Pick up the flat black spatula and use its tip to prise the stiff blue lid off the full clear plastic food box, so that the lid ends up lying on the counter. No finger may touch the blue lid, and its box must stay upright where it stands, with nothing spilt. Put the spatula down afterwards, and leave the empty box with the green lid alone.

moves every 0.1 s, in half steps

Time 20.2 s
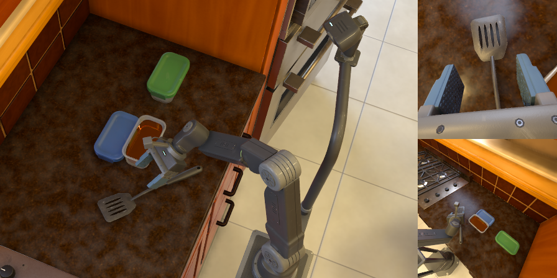C558 R482886452433565463452500588065

done
